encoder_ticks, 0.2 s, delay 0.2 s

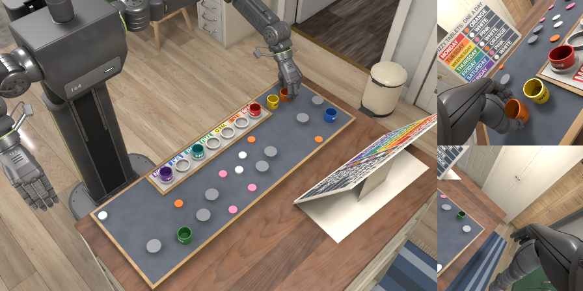R joints -7 120 25 114 101 -61 39, 472 -317 311, 0 0 -100, 100 0 0, 81, tips 13 -10 103, 18 89 104, 3 90 105, -11 90 102, -24 88 86. L joints 75 90 -90 93 99 -39 -16, 477 495 49, 0 0 -100, -97 24 0, 33, tips 13 -15 105, 20 -61 106, 5 -61 105, -8 -34 55, -18 -33 50. Torso joints 727. Camera 1142 -370 1106, -48 40 -78, 67 74 -3
1963,3411,2335,3351,3200,1353,2493,81,13,-10,103,18,89,104,3,90,105,-11,90,102,-24,88,86,2905,3067,1027,3104,3171,1601,1869,33,13,-15,105,20,-61,106,5,-61,105,-8,-34,55,-18,-33,50,727

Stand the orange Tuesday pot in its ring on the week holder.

1964,3411,2334,3351,3200,1353,2493,81,13,-10,103,18,89,104,3,90,105,-11,90,102,-24,88,86,2941,3086,1075,3147,3141,1520,1919,17,13,-32,101,19,-54,104,5,-55,103,-8,-34,53,-18,-33,48,727
